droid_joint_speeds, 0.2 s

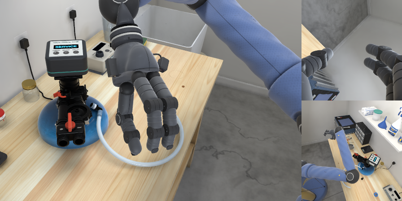R joints 155 75 -123 122 -52 54 66, 553 -275 485, 5 76 -65, -23 64 73, 63, tips 0 -49 177, 15 37 178, -15 37 178. Torso joints 685. Camera 720 62 869, -35 -71 -62, -92 39 7

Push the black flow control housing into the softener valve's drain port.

[-0.26, 0.61, -0.07, -0.01, 0.27, 0.14, -0.27, 0.67, 0.000, 0.034, 0.000, 0.000, -0.011, 0.000, 0.000, -0.011, 0.000, 0.000]
